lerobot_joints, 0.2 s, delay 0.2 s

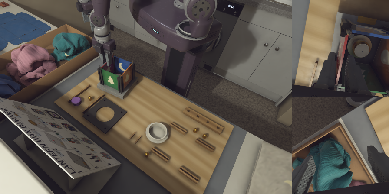R joints 21 23 20 129 0 9 -21, 313 -289 206, 0 0 -100, 0 100 0, 94. L joints -39 49 5 113 -1 14 69, 346 -39 143, 0 1 -100, -48 88 1, 20. Torso joints 809. Base. Camera 595 617 720, -39 -50 -78, -83 56 6
{"right_j1.pos": 21.4, "right_j2.pos": 22.5, "right_j3.pos": 19.9, "right_j4.pos": 128.5, "right_j5.pos": -0.5, "right_j6.pos": 9.1, "right_j7.pos": -21.0, "right_grip.pos": 100, "left_j1.pos": -38.7, "left_j2.pos": 48.7, "left_j3.pos": 5.2, "left_j4.pos": 112.5, "left_j5.pos": -1.2, "left_j6.pos": 13.9, "left_j7.pos": 68.5, "left_grip.pos": 21, "t1.pos": 808.6, "forward.pos": 0.0, "left.pos": 0.0, "turn_left.pos": 0.0}

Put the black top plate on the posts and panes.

{"right_j1.pos": 12.3, "right_j2.pos": 24.1, "right_j3.pos": 17.2, "right_j4.pos": 123.7, "right_j5.pos": -0.2, "right_j6.pos": 15.2, "right_j7.pos": -3.5, "right_grip.pos": 100, "left_j1.pos": -36.5, "left_j2.pos": 41.7, "left_j3.pos": 5.2, "left_j4.pos": 118.0, "left_j5.pos": 1.4, "left_j6.pos": 15.8, "left_j7.pos": 63.7, "left_grip.pos": 21, "t1.pos": 808.6, "forward.pos": 0.2, "left.pos": 0.0, "turn_left.pos": 0.0}
